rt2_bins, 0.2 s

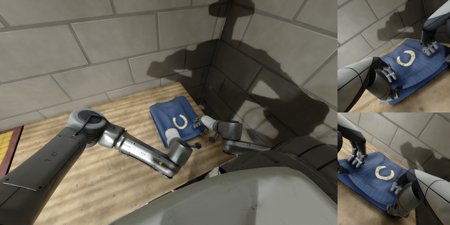R 400 -355 75, 15 10 -98, 99 6 16, 36, tips 14 24 134, 25 77 135, 6 77 135, -11 78 131. L 402 -193 75, 15 -10 -98, -98 8 -16, 28, tips 16 -32 133, 25 -75 135, 6 -77 135, -11 -74 131. Base. Head -24 52. Camera 122 -34 729, 57 -25 -78, -41 -91 0

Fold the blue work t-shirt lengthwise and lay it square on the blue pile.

0 125 128 129 128 132 128 166 128 128 128 128 128 128 128 128 128 128 128 128 125 128 129 128 131 128 167 128 133 129 128 128 128 128 128 128 128 126 128 128 128 128 128 128
